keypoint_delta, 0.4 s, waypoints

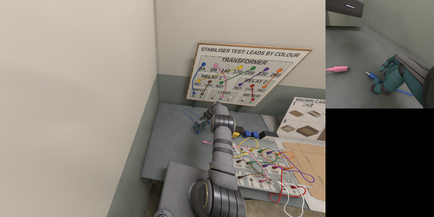R 273 736 401, 1 93 -38, -100 0 -3, 13, tips 14 21 91, 14 57 91, 5 37 62. Base. Camera 763, 0 77 64, 100 0 0

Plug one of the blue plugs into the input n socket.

R497528491496501501505501501t500500500i500500500m500500500 B500500500
